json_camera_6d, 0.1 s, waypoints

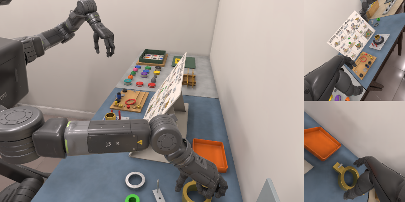R 125 242 569, -3 87 50, 100 7 -5, 91, tips 15 -6 125, 24 100 126, 6 100 126, -10 41 66, -21 39 60. L -237 -238 1022, -3 87 50, -82 -31 48, 63, tips 15 -8 124, 24 -85 125, 6 -85 125, -10 -41 66, -22 -40 59. Base. Camera 533, 3 -87 -50
{"right": {"position": [0.125, 0.242, 0.569], "rotation": [0.080, -0.495, 0.865, 0.996, 0.070, -0.052], "gripper": 0.091, "thumb": [0.015, -0.006, 0.125], "index": [0.024, 0.100, 0.126], "middle": [0.006, 0.100, 0.126], "ring": [-0.010, 0.041, 0.066], "little": [-0.021, 0.039, 0.060]}, "left": {"position": [-0.237, -0.238, 1.022], "rotation": [-0.566, 0.392, -0.725, -0.824, -0.306, 0.478], "gripper": 0.063, "thumb": [0.015, -0.008, 0.124], "index": [0.024, -0.085, 0.125], "middle": [0.006, -0.085, 0.125], "ring": [-0.010, -0.041, 0.066], "little": [-0.022, -0.040, 0.059]}, "base": [0.000, 0.000, 0.000]}

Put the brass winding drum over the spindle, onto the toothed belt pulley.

{"right": {"position": [0.124, 0.255, 0.577], "rotation": [0.089, -0.494, 0.865, 0.995, 0.076, -0.059], "gripper": 0.091, "thumb": [0.015, -0.006, 0.124], "index": [0.024, 0.099, 0.126], "middle": [0.006, 0.100, 0.126], "ring": [-0.010, 0.041, 0.065], "little": [-0.021, 0.039, 0.060]}, "left": {"position": [-0.236, -0.238, 1.022], "rotation": [-0.573, 0.389, -0.721, -0.819, -0.309, 0.484], "gripper": 0.063, "thumb": [0.015, -0.008, 0.124], "index": [0.024, -0.085, 0.125], "middle": [0.006, -0.085, 0.125], "ring": [-0.010, -0.041, 0.066], "little": [-0.021, -0.040, 0.058]}, "base": [0.000, 0.000, 0.000]}
